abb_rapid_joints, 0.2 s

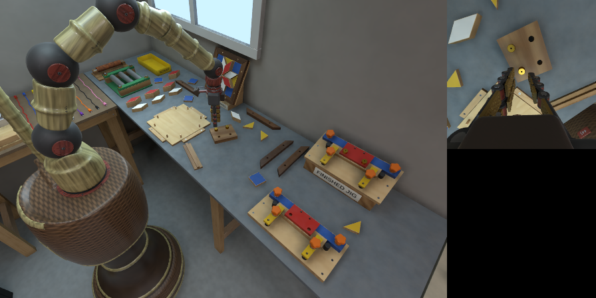R joints 8 23 32 82 0 43 42, 639 -83 82, 0 0 -100, -77 -64 0, 28. Torso joints 249. Base. Camera -9 -743 820, 51 48 -71, 68 -74 -1
MoveAbsJ [7.9,22.7,31.7,81.8,0.0,43.5,42.2], vmax, fine, tool0;
g_MoveTo 28.4;
Set_torso [248.6];
Set_base [0.0,0.0,0.0];

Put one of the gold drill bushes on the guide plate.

MoveAbsJ [7.9,23.2,32.3,81.8,0.4,42.0,41.5], vmax, fine, tool0;
Set_base [0.1,0.0,0.0];
